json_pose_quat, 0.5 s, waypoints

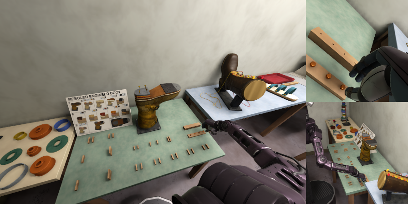R 310 -585 56, 7 -2 -100, 96 -26 7, 17, tips 13 24 105, 20 54 106, 5 54 106, -8 34 55, -18 33 50. Base. Camera 123 -46 682, 66 -38 -65, -50 -87 0
{"arm": {"position": [0.310, -0.585, 0.056], "rotation": [0.028, 0.793, 0.609, 0.021], "gripper": 0.017, "thumb": [0.013, 0.024, 0.105], "index": [0.020, 0.054, 0.106], "middle": [0.005, 0.054, 0.106], "ring": [-0.008, 0.034, 0.055], "little": [-0.018, 0.033, 0.050]}, "base": [0.000, 0.000, 0.000]}

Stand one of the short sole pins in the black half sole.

{"arm": {"position": [0.312, -0.586, 0.021], "index": [0.020, 0.054, 0.105], "little": [-0.018, 0.033, 0.049]}}
